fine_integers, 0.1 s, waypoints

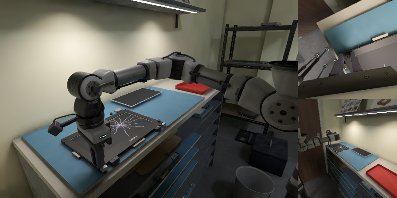R 671 270 42, 0 0 -100, 97 -26 0, 21. Base. Camera 337 512 376, 50 -79 -36, -85 -53 -2
67132,26965,4168,24922,19126,-42,2099,0,0,0

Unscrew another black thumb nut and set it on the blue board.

67173,26910,4171,30286,8165,56,2099,40,10,-3
